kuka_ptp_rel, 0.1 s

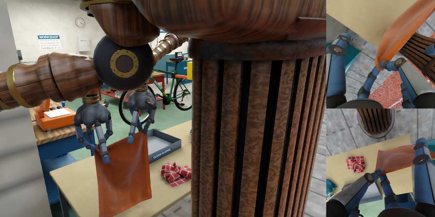R joints 30 103 -106 136 87 -70 75, 427 -40 410, 0 0 -100, 87 50 0, 0, tips 0 -8 182, 128 0 172, 0 9 183, -116 0 177. L joints 58 79 -97 143 78 -95 165, 428 186 402, 0 0 -100, -17 -98 0, 0, tips 0 10 175, 116 0 177, 2 -10 173, -116 0 177. Torso joints 574. Base. Camera -329 498 789, 72 -63 -29, -66 -75 -3

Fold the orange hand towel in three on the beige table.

R: PTP_REL {A1 -0.38, A2 -0.97, A3 -1.24, A4 -0.07, A5 -1.63, A6 0.17, A7 0.65}
R: GRIP(0.6)
L: PTP_REL {A1 0.39, A2 -0.76, A3 -1.69, A4 -0.11, A5 -1.80, A6 0.41, A7 -0.26}
